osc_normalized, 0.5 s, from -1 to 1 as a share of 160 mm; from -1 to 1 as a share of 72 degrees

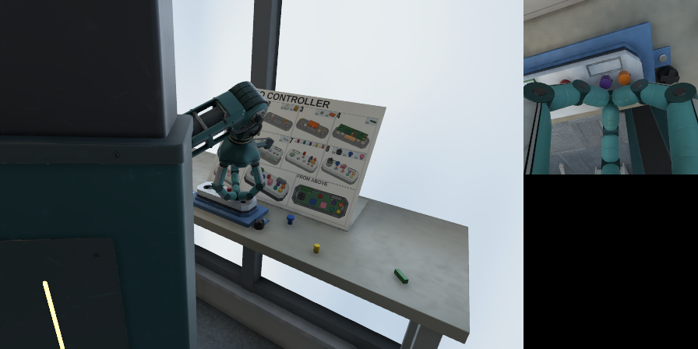R 241 -193 45, 0 0 -100, -100 -8 0, 7, tips 0 -11 136, 10 6 137, -11 6 136. Base. Camera -400 -141 376, 91 -15 -38, -14 -99 6

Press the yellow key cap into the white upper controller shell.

[-0.226, -0.221, 0.151, -0.005, -0.021, -0.056, 0.75, 0.000, -0.030, 0.000, 0.028, 0.020, 0.000, -0.025, 0.017, 0.000, 0.000, 0.000, 0.000]
